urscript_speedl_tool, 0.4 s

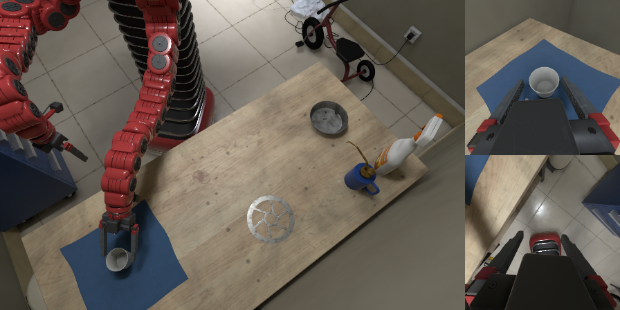R -519 799 331, -1 100 0, -92 -1 38, 80. L -344 857 26, -13 61 -78, -99 0 17, 80. Camera 925, 0 93 37, 100 1 0

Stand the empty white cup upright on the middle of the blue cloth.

speedl(in_tool([0.000, 0.000, 0.000, 0.00, 0.00, 0.00]), a=5) # right
rq_move(0) # right
speedl(in_tool([0.083, -0.001, -0.148, 0.00, 0.00, 0.00]), a=5) # left
rq_move(0) # left
